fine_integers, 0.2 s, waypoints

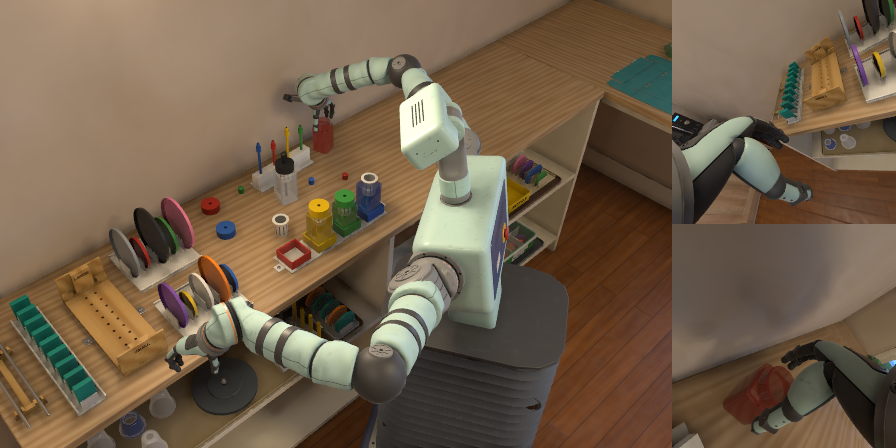R 550 -555 101, 0 0 -100, -17 -98 0, 76, tips 12 -5 104, 20 83 105, 5 84 105. L 484 464 201, 0 0 -100, -99 -14 0, 60, tips 13 -3 104, 20 -75 105, 6 -76 105. Base. Camera -23 1183 1361, 21 -70 -68, -96 -29 0
54970,-55497,10051,-31269,2730,-51,7586,1222,-486,10436,2030,8340,10500,519,8381,10480,48444,46420,20127,23667,-20647,7,6012,1288,-267,10437,2042,-7501,10540,559,-7578,10540,0,0,0

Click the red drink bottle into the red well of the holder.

55002,-55499,7788,-31263,2721,-70,7154,1222,-186,10436,2030,7940,10500,519,7981,10480,48467,46406,20127,23656,-20636,14,6031,1294,-237,10452,2039,-7521,10539,554,-7629,10538,7,12,1
